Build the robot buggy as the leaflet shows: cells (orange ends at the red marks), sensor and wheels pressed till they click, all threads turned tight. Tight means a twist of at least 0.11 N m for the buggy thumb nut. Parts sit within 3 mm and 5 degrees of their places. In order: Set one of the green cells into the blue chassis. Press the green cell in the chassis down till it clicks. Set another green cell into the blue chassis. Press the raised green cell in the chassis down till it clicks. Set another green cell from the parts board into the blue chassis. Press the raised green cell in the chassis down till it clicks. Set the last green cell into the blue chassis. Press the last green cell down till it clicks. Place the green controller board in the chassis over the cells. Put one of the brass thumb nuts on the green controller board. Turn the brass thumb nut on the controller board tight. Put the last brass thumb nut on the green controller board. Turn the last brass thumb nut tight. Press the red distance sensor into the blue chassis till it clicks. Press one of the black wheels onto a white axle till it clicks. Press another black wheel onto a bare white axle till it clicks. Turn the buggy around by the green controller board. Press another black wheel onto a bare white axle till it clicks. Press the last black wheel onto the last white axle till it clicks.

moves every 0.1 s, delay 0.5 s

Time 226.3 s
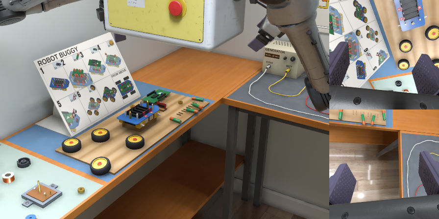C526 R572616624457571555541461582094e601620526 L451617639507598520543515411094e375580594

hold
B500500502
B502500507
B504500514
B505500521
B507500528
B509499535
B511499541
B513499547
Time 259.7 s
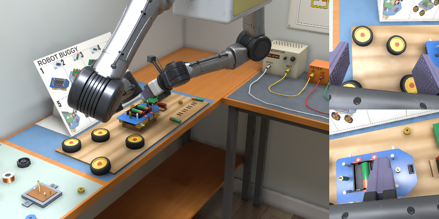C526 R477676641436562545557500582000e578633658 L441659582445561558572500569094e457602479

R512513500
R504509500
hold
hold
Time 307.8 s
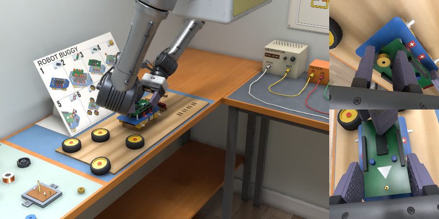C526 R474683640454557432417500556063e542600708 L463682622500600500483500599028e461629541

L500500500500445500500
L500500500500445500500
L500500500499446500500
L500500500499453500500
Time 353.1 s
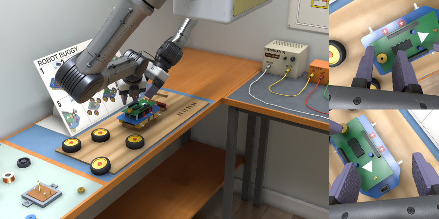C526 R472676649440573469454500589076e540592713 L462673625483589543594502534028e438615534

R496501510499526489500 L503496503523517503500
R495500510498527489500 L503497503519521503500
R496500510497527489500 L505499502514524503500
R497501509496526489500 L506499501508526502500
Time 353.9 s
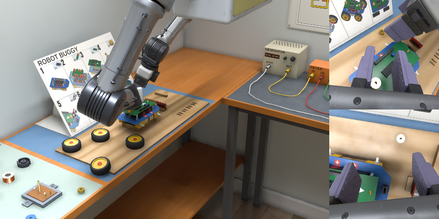C526 R468677658461591513531500595076e532595707 L463670629498536593600494504028e455621511

R495501507491526493500 L502506497484518507500e446458542
R496503507490526493500 L501509497487513506500e465470534
R494507508491525494500 L500511498492508505500e484486521
R493517508492521496500 L501509498e495496510
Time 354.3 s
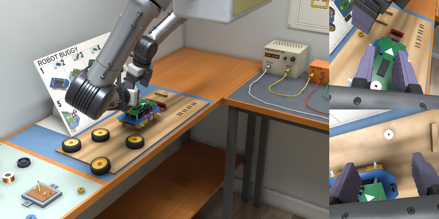C526 R466677661481597516565500576076e529597705 L466670629532536587594499466028e447618515

R493526509494515498500 Le499498504
R494527507497508499500
R497521504
R499511501
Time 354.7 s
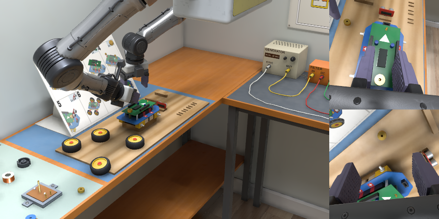C526 R464678665497600508589499545076e528599703 L466673628547555569583499445028e426602530

R500503501
hold
hold
R500500500500500500460 L500500500500500500540
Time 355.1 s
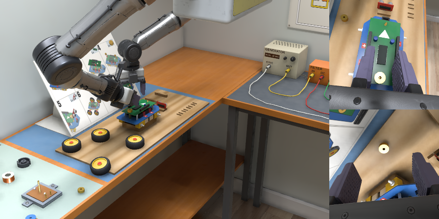C526 R461688668501600501596499528076e527603698 L466674628547557568583499444028e425601532

R500500500500500500460 L500500500500500500540
R500500500500500500460 L500500500500500500540
L500500500500500500540
L500500500500500500540
R500500500500500500462 L500500500500500500540
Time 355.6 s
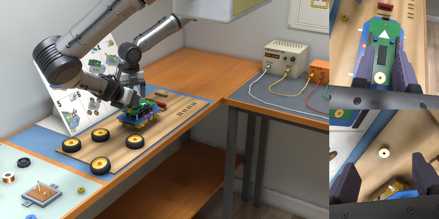C526 R461690668501600501596499528076e527605697 L466674628547557568583499444028e425601533

L500500500500500500535
hold
hold
hold
R500501500 L500501500
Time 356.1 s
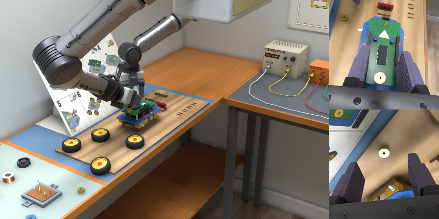C526 R461690668501600501596499528061e527605697 L466674628547557568583499444045e425601533

R500507500 L501510500499501500500
R500514500 L501519500499501501500
R501519500 L502521500
R501521500 L500517500
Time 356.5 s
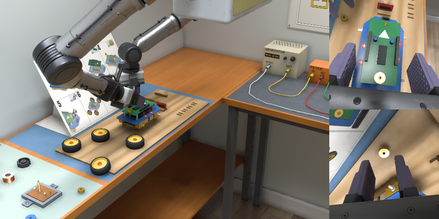C526 R461690668501600501596499528032e527605697 L466674628547557568583499444080e425601533

R499518500 L499510499
R499513501
R500507500 L500500500
hold
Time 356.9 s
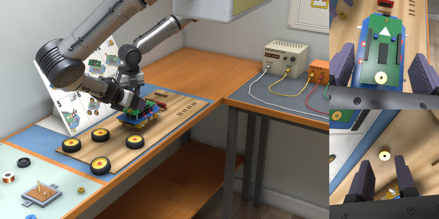C526 R461693668501600501596499528032e526606695 L466678628547557567582499443080e427604533

hold
hold
R500500500500500501475 L500500500500501500468
hold
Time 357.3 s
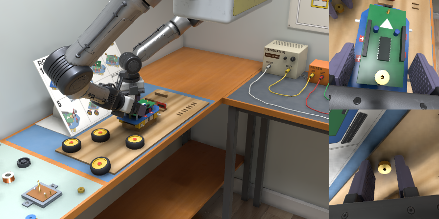C526 R461700668501600501596499528032e525609691 L466683628547558567582500443080e431608532

R500500500500500500500 L501500500500500500500
hold
hold
hold
hold
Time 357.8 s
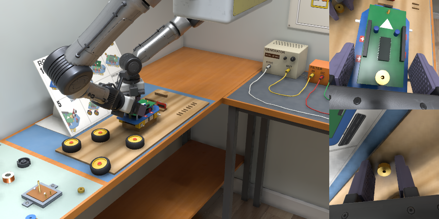C526 R461701668500600501596499528032e525609691 L466683628547558567582500442080e431608532

hold
R500494500
R500484500
R501472499
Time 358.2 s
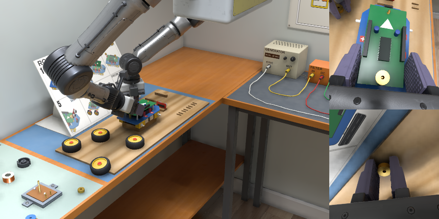C526 R461701668500600501596499528017e525609691 L466683628547558567582500442063e431608532

R504461495
R507459491500494500500
R509466488500483499500
R510477485500476499500
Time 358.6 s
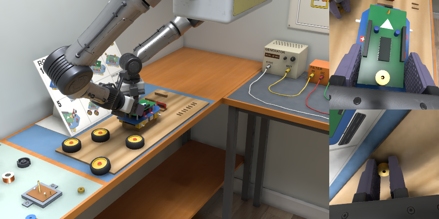C526 R462700668500600501596499528016e525609691 L466683628547558567582500442063e431608532

R509486485499473500500e496488509
R509493487500472500500
R509496489500472499500
R509498488500472499500
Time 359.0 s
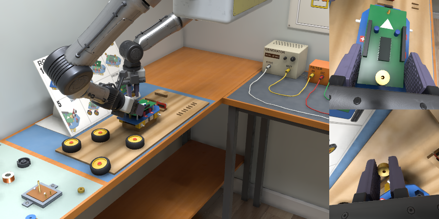C526 R463686666500600501595500531016e529603699 L466683628547558567582500442063e431608532

R508498488500472500500
R508498488500472500500
R508498488499472500500
R508499488499473500500
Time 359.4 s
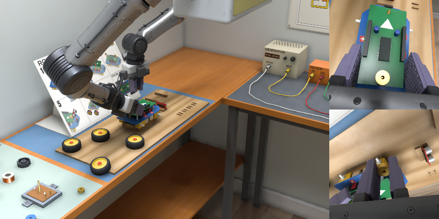C526 R467678660500600501577500564016e527598703 L466683628547558567582500442063e431608532

R509499488500473500500
R509499488500472500500
R508498488500472500500
R508499489500474499500
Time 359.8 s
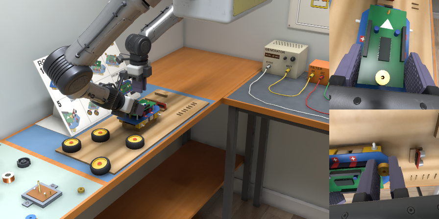C526 R470678655500600501544499590016e525596704 L466683628547558567582500442063e431608532

R508500489500475499500
R506504492500480500500
R504510494500487500500
R502511497500493500500
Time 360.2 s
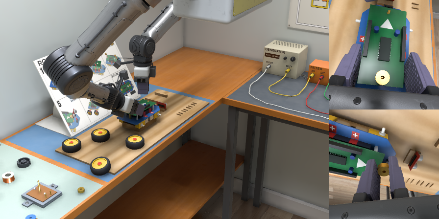C526 R474677650499600501505499600016e523594704 L466683628547558567582500442063e431608532

hold
hold
hold
R500501500
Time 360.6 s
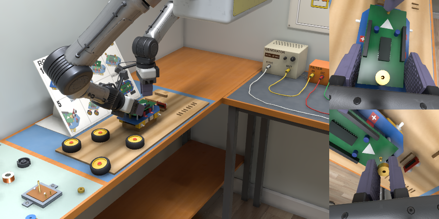C526 R477677646500600501469499595016e519592703 L466683628547558567582500442063e431608532

R501503500499501500500
R502505500
R502505500
R500504500
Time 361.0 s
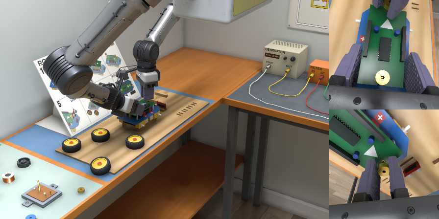C526 R478680645500600501463499593016e519593702 L466683628547558567582500442063e431608532

R500504500
R500503501
R500502500 L500500500
hold
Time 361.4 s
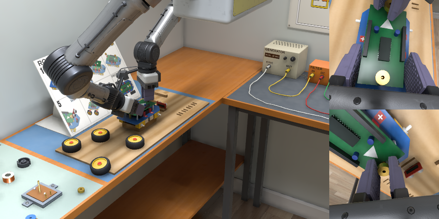C526 R478682645500600500464500593016e519593702 L466683628547558567582500442063e431608532

hold
R500502501500511500500
R500502501501525500500
R500502501501539500500
R500502500500550500500
R500502500500555500500
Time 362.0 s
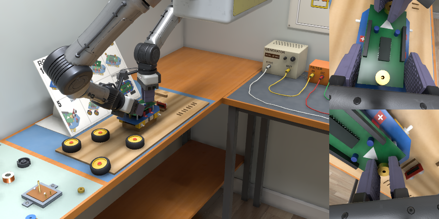C526 R478683645500600500464500593016e519594702 L466683628547558567582500443063e431608532

R500502500500557500500
R500502500500557500500
R500502500500557500500
R500502500500557500500
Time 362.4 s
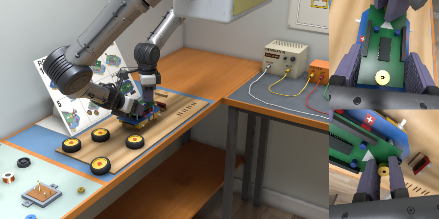C526 R478683645500600500495500600016e523597701 L466683628547558567582500443063e431608532

R500502500500557500500
R500501500500557500500
R500501500500556501500
R500501500500556501500
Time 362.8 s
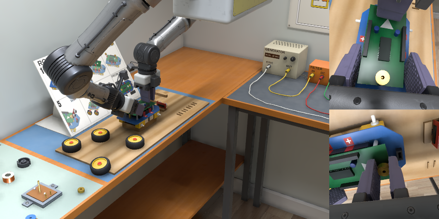C526 R478683645500600500569500572016e531605698 L466683628547558567582500443063e431608532

R500501500500557500500
R500501500500557500500
R500501500500556501500e516516481
R500501500500556501500
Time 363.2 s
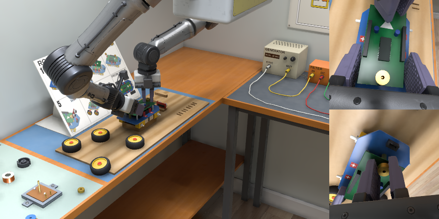C526 R478683645500600500600500498016e539613693 L466683628547558567582500443063e431608532

R500501500500557500500
R500501500500557500500
R500501500500556501500
R500501500500556501500
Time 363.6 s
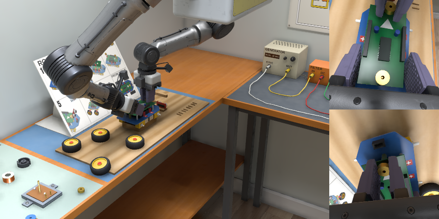C526 R478683645500600501567500426016e547621686 L466683628547558567582500443063e431608532

R500501500500556500500e511512469
R500501500500556500500
R500501500500555501500
R500501500500545501500
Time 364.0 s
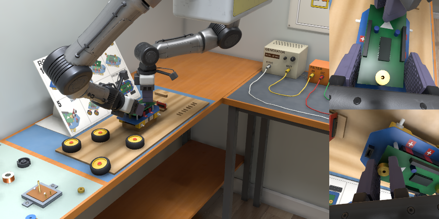C526 R478683645500600501492501400016e553627676 L466683628547558567582500443063e430608532

R500501500500533500500
R500501501500518500500
hold
hold
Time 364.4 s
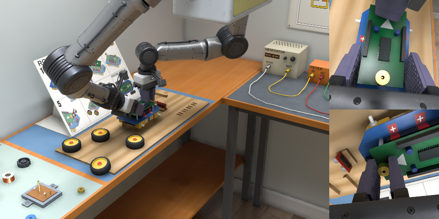C526 R478683645500600501422501438016e558633662 L466683628547558567582500443063e431608532

R500500500500500500500
hold
hold
hold
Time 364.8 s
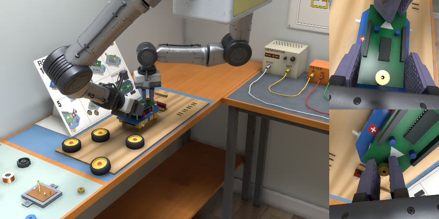C526 R478683645500600501401500483016e560635652 L466683628547558567582500443063e431608532

R500500500500500500512
hold
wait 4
R500500500500499500500
R500500500500491500500
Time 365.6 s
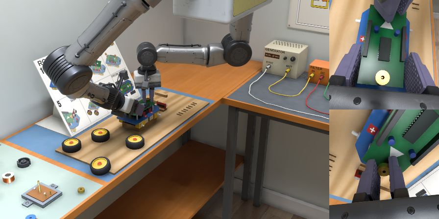C526 R478683645500600501401500485016e560635651 L466683628547558567582500443063e431608532

R500500500500480500500
R500499500500467500500
R500499500500456500500
R500500500500450500500
R500501500500449500500
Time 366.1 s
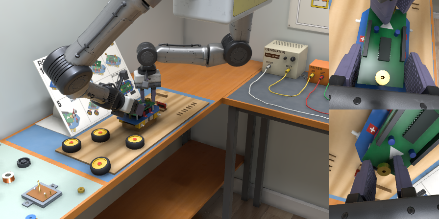C526 R478683645500600501401500484028e559635652 L466683628547558567582500443063e431608532

R500500500499448500500e489487534
R500500500500448499500
R500500501500448499500
R500500500500449499500
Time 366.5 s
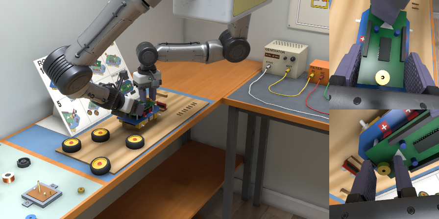C526 R478683645500600501418500443028e558633660 L466683628547558567582500442063e431608532

R500500500500449500500
R500500499499449500500
R501500500500449500500
R500499500500449500500
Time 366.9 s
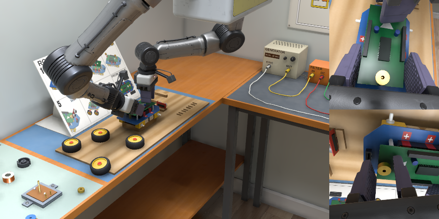C526 R478683645500600501480501402028e554628674 L466683628547558567582500442063e431608532

R500500500500449499500
R500500500500449499500
R500500500500448500500
R500500500500448500500
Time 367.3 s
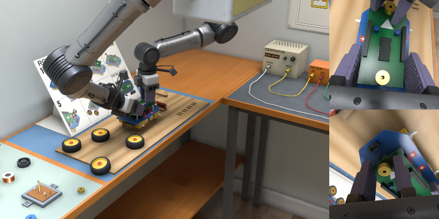C526 R478683645500600501553501415028e548622684 L466683628547558567582500442063e431608532

R500500500500449500500
R500500500500449500500
R500499500500448499500e480481511
R500499500500448499500
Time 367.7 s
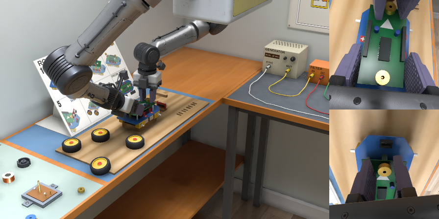C526 R478683645500600501597500474028e542616691 L466683628547558567582500442063e431608532

R500500500500449500500
R500500500500449500500
R500500500500448500500
R500500500500449499500
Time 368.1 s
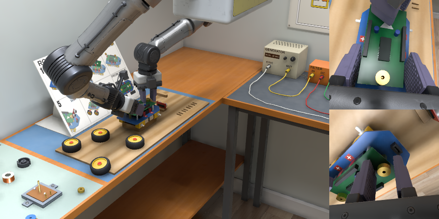C526 R478683645499600501588500548028e535609697 L466683628547558567582500442063e431608532

R500500500500457499500
R500499500500468500500
R501500500500481500500
hold
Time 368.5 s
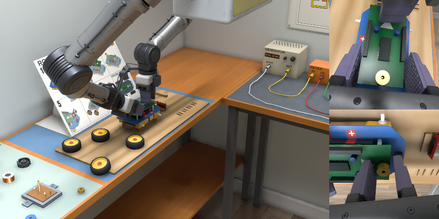C526 R478683645499600501531499595028e527601700 L466683628547558567582500442063e431608532

hold
R499500500500501500472
hold
hold
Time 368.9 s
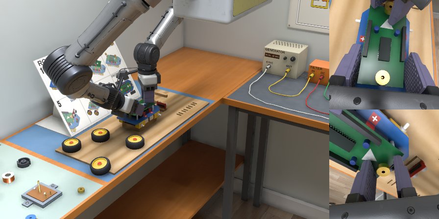C526 R478683645500600501469499595028e520595701 L466683628547558567582500442063e431608532

hold
hold
hold
hold
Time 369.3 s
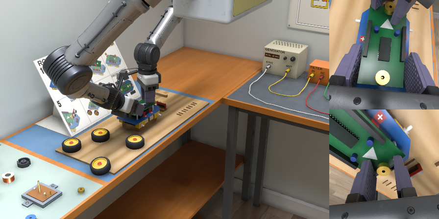C526 R478683645500600501463499593028e519594701 L466683628547558567582500442063e431608532

R500500500500508500500
R500500500500519500500
R500500500500533500500
R500500500500544500500
R500500500500550500500
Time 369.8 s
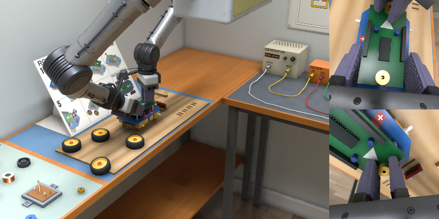C526 R478683645500600501464499593016e519594701 L466683628547558567582500443063e431608532

R500500500500552501500
R500500500500552501500
R500500500500551500500
R500500500500551500500
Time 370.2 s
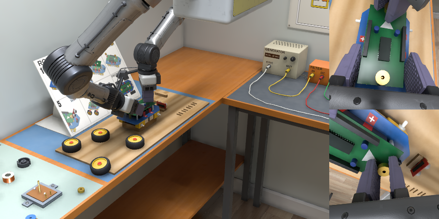C526 R478683645500600501490499599016e522597701 L466683628547558567582500443063e431608532

R500500500500552501500
R500500500500552501500
R500500500500551501500
R499499500499551500500
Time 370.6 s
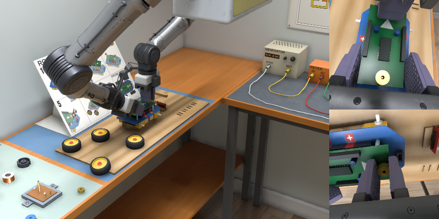C526 R478683645500600501560500580016e530605699 L466683628547558567582500442063e431608532

R499499500499552501500
R500500500500552501500e515514486
R500499500500551500500
R499499501500551500500
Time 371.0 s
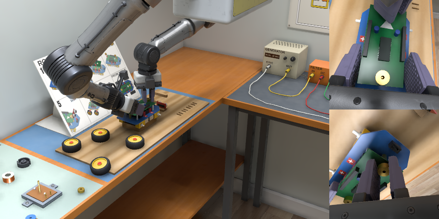C526 R478683645500600501599500517016e538612695 L466683628547558567582500442063e431608533

R500500500500551500500
R500500500500552501500
R500499500500552501500
R499499500500551500500
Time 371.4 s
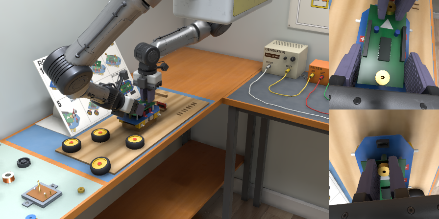C526 R478683645500600500583500444016e545618689 L466683628547558567582500442063e431608532

R499499500500551500500
R499499500500551501500
R500499500500551501500e510511472
R500499500500552500500
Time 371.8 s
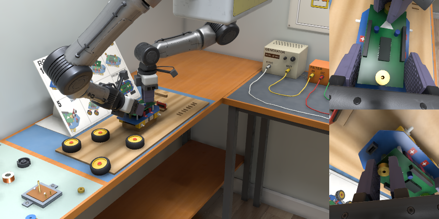C526 R478683645500600500522500403016e551625680 L466683628547558567582500442063e431608532

R499499501500551500500
R500500500500543501500
R500499500500532501500
R500499501500519500500
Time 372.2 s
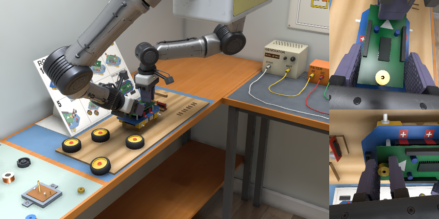C526 R478683645500600501450501414016e556631668 L466683628547557567582500443063e431608532

hold
hold
R500499500500499500511
hold
